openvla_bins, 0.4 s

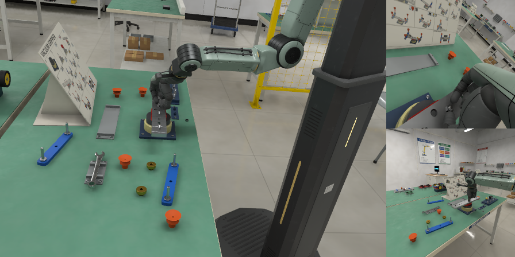R -122 -83 1254, -12 85 52, -53 -50 69, 9, tips 22 36 129, 23 76 130, 8 53 89, -13 49 79. Base. Camera 1432, 11 -87 -48

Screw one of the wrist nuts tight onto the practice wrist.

126 128 128 139 43 82 20 128 128 128 128 128 128 128 128 128 128 128 128 128 128 128
